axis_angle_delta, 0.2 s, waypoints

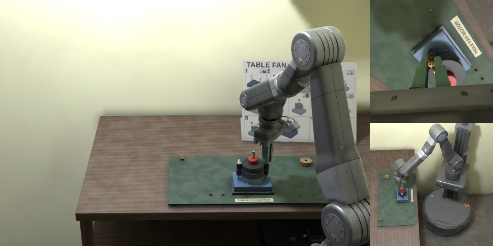R 359 -364 969, 0 0 -100, 25 97 0, 10. Camera 21 1298 1965, 31 -83 -46, -94 -35 0

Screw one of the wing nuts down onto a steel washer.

position: 0.1 0.0 0.0; rotation: 0.00 0.00 -1.00 28.0; gripper: 0.0
